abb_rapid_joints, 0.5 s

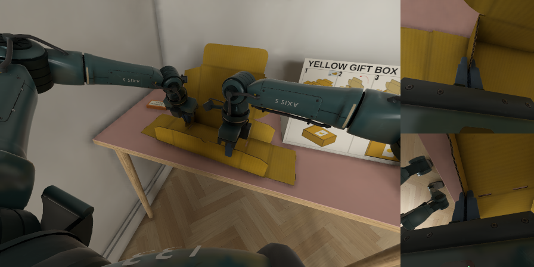R joints 96 -4 -99 70 -81 84 -15, 458 89 63, -1 -1 -100, 100 -4 -1, 3. L joints 109 50 -123 93 -94 53 42, 573 292 51, 39 -2 -92, -6 -100 0, 3. Torso joints 299. Base. Head 24 41. Camera 105 33 436, 69 30 -65, 40 -92 0
T_ROB_R: MoveAbsJ [96.0,-4.0,-99.1,70.4,-80.9,83.9,-14.6], vmax, fine, tool0;
T_ROB_R: g_MoveTo 2.5;
T_ROB_L: MoveAbsJ [109.2,49.8,-123.5,92.7,-93.7,53.1,41.6], vmax, fine, tool0;
T_ROB_L: g_MoveTo 2.5;
Set_torso [299.3];
Set_base [0.0,0.0,0.0];
Set_head [23.5,40.9];

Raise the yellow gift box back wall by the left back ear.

T_ROB_R: MoveAbsJ [90.2,-12.9,-96.3,40.8,-71.5,96.2,-33.2], vmax, fine, tool0;
T_ROB_R: g_MoveTo 0.0;
T_ROB_L: MoveAbsJ [106.3,49.3,-124.2,92.0,-94.7,51.0,41.8], vmax, fine, tool0;
T_ROB_L: g_MoveTo 0.0;
Set_base [0.1,0.1,0.0];
